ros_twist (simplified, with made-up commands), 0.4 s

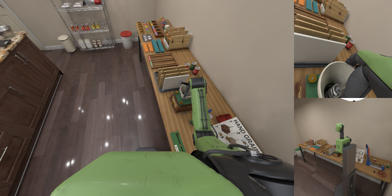R 565 -305 202, 1 0 -100, 88 -48 1, 96, tips 16 -20 119, 21 111 121, 4 110 123, -12 106 122. Base. Head 0 58. Camera 118 1 802, 53 0 -85, 0 -100 0

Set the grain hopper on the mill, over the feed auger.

twist: {linear: {x: 0.001, y: 0.001, z: 0.008}, angular: {x: 0.00, y: 0.00, z: 0.00}}
gripper: {position: 0.096}
thumb: {thumb_x: 0.000, thumb_y: 0.000, thumb_z: 0.000}
index: {index_x: 0.000, index_y: 0.000, index_z: 0.000}
middle: {middle_x: 0.000, middle_y: 0.000, middle_z: 0.000}
ring: {ring_x: 0.000, ring_y: 0.000, ring_z: 0.000}
cmd_vel: {linear: {x: 0.000, y: 0.000}, angular: {z: 0.000}}
head: {pan: 0.00, tilt: 0.00}
